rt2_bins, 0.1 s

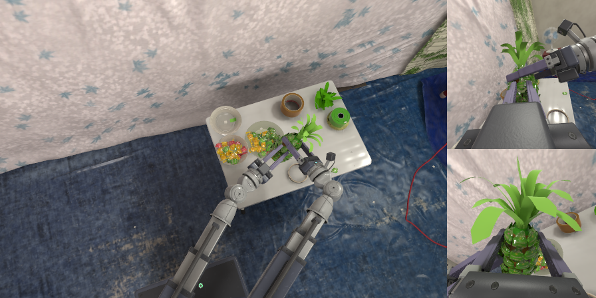R 576 -542 234, 96 19 -18, 3 -77 -64, 68. L 542 -491 247, 42 -90 -12, -90 -39 -21, 21. Camera 209 -150 1457, 32 -11 -94, -32 -95 0

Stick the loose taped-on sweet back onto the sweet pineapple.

0 128 128 128 128 128 128 163 128 128 128 128 128 128 142
